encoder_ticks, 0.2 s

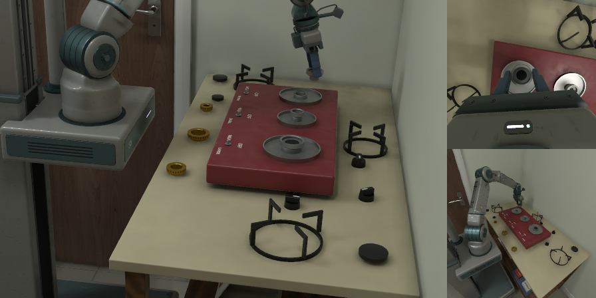R joints -54 40 -35 90 27 44 -3, 599 295 971, 25 6 -97, 24 -97 0, 46. Torso joints 522. Base. Camera 597 -1652 1627, -11 90 -42, 99 14 3
1438,2507,1649,3068,2353,2544,2009,46,522,0,0,2048

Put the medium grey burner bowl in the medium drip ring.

1398,2472,1640,3129,2339,2521,2029,36,522,0,0,2048
